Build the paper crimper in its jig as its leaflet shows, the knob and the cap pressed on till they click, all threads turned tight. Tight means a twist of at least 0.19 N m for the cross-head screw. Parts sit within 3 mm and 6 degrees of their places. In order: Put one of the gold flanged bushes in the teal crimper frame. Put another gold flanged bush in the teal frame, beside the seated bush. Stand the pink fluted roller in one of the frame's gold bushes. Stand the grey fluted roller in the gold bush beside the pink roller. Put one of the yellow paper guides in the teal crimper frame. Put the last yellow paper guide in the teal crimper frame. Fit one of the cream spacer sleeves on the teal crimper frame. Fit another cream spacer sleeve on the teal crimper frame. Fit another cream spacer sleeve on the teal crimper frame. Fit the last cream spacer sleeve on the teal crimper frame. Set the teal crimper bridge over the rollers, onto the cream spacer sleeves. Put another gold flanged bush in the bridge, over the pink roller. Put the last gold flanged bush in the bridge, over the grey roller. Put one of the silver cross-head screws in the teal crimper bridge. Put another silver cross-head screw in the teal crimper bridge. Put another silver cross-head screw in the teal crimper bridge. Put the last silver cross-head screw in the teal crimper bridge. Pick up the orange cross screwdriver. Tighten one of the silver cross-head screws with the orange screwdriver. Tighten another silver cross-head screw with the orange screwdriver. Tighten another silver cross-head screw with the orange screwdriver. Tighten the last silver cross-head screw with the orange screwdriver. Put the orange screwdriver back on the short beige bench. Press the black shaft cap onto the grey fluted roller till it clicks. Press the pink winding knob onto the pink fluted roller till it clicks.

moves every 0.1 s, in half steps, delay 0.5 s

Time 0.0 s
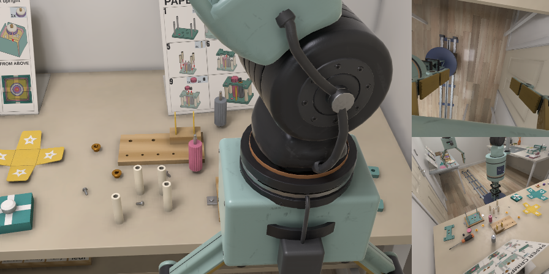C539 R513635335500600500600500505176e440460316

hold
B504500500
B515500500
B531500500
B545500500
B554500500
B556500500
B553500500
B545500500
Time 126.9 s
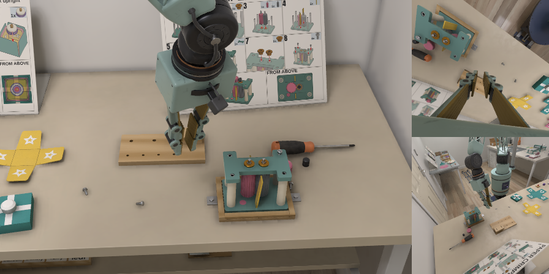C539 R480682472490597520410500456020e428514399

R383534505
R383532505
R397528504500498504500
R421522504
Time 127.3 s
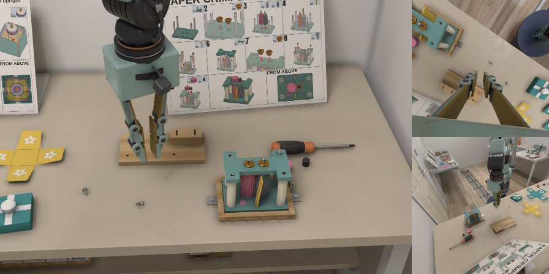C539 R459688473500600501411501455020e414514409

R452514502
R479508499
hold
hold
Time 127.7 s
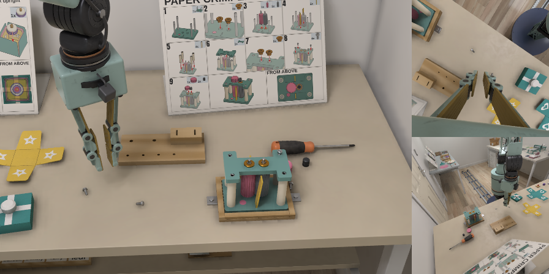C539 R435695474502600500411502454020e403513415

R502502501
R502512501
R502528501
R500546500
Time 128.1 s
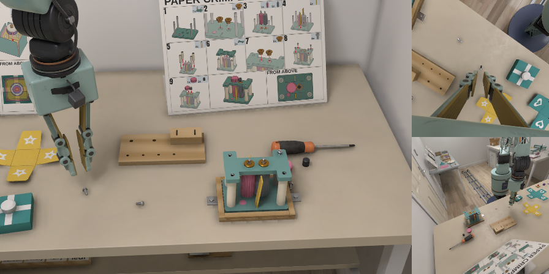C539 R426697474501600500411501454020e400513416

R499554502500502500500
R499550502
R500538500
R501524498
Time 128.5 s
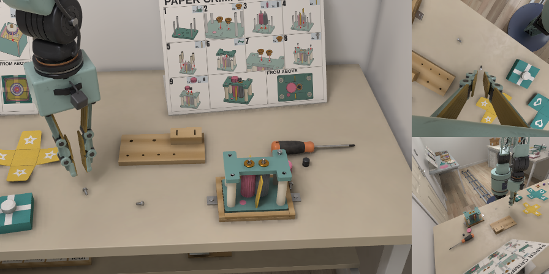C539 R427699474500600500411500454020e402515418

R500514500
hold
hold
hold
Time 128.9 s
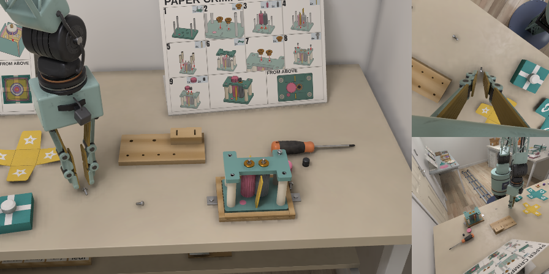C539 R427709474500600499411499455020e405521425

R500504500500500500490
R500504500500500500490
R500502500500500500490
R498502499499500502487
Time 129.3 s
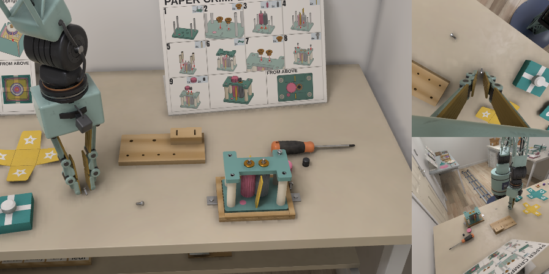C539 R427712474500600500411500455019e405521426

hold
R500502500500500500500
R500498500
R500480500
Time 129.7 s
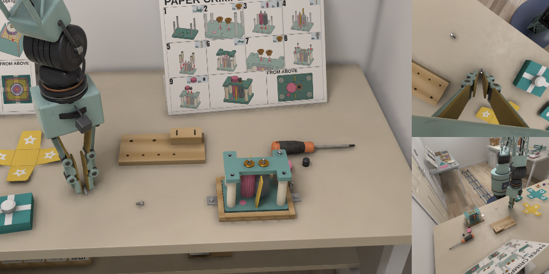C539 R427712474500600500411500455010e405522426

R500458500
R500444500
R500448500
R500468500
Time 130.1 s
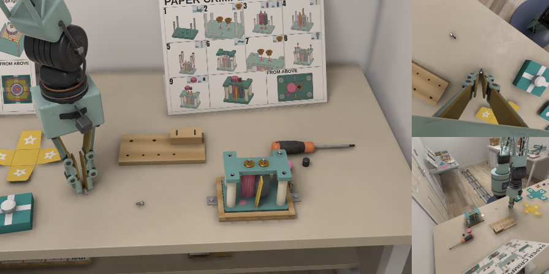C539 R427712474500600500411500455009e405522426

R500488500
hold
hold
R517494499505500503500
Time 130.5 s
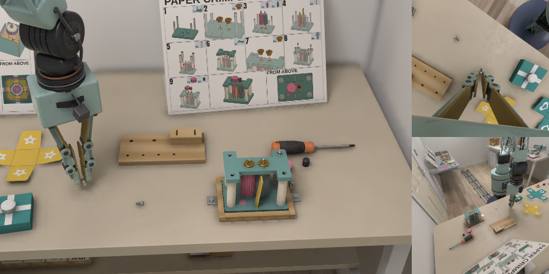C539 R427702474500600500411500455009e402516419

R535488495511500504500
R556480489518500509500
R565476488522500511500
R571474487523500512500
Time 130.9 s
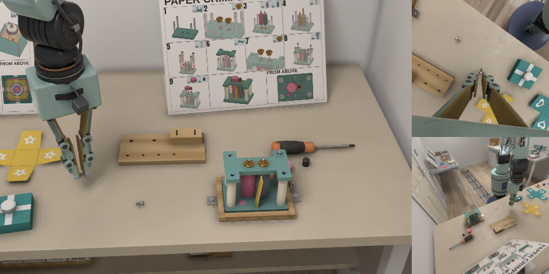C539 R427701474500600500411500455009e402515418

R571474487523502512500
R574474486523502512500
R578472486525500513500
R585470486527500514500
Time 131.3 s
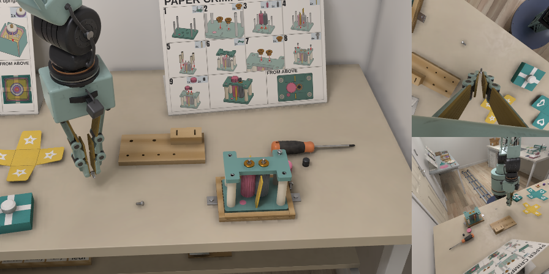C539 R436697473495599510411500454009e409513411

R590468486530500513500
R595466485531502514500
R600464485533502515500
R604464483535502516500
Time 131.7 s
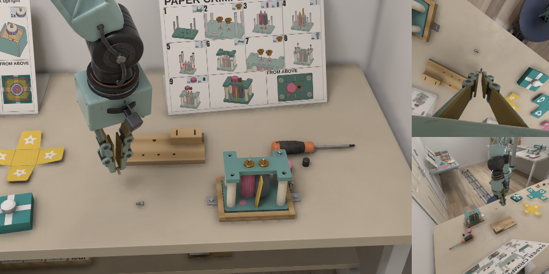C539 R451692470486596526411499455009e421512400

R608464483536500517500
R612462481538502518500
R614464482540502519500
R615472480542502520500
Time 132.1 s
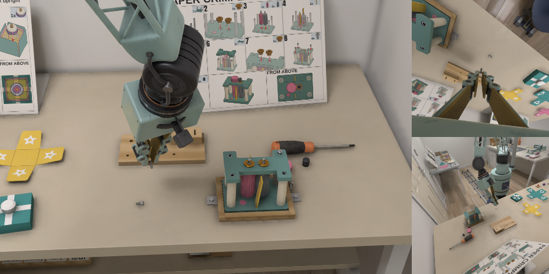C539 R471684467477586545410500456009e437514389

R617488479542502520500
R617500479542502520500
R617506479543502518500
R612510481542504520500
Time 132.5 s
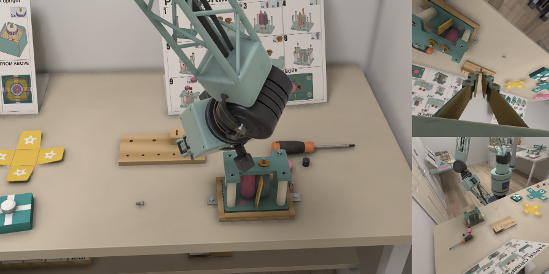C539 R493676463468570564410499456009e457523378

R605518481540504519500
R585528486533504515500
R546540493522504511500
R513540498
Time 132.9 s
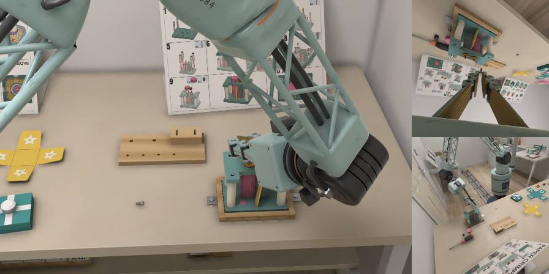C539 R517674458460547579411499455009e481542370

R496528502
R495510501498502499500
hold
hold
